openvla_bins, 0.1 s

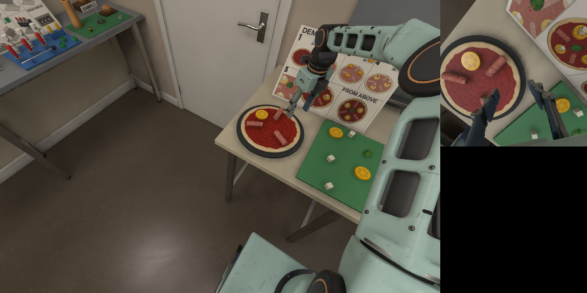R 306 -144 787, 0 56 83, 90 -36 25, 70. Base. Camera 673, 0 -55 -83

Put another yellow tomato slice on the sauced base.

149 134 125 128 128 128 129 128 128 128
